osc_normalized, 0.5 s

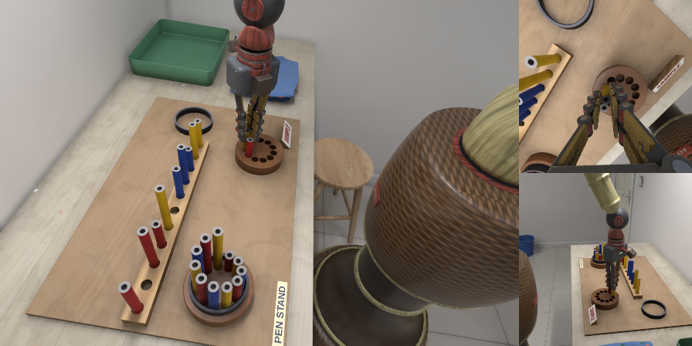R 535 -8 92, 0 0 -100, -72 -70 0, 14. Camera 435 506 553, 7 -65 -75, -97 -23 10

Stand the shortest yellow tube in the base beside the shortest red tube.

[0.000, 0.003, -0.005, 0.000, 0.000, 0.000, 0.56]
